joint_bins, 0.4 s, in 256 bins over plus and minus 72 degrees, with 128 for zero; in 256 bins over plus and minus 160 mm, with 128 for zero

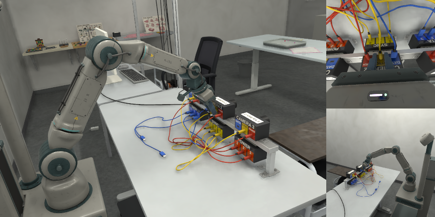R joints -4 29 6 89 -11 37 16, 699 73 141, 44 0 -90, 0 100 0, 21. Torso joints 343. Base. Camera 166 -804 609, 30 87 -40, 93 -37 -9

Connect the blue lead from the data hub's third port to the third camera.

128 127 128 128 128 128 128 50 128 128 128 128
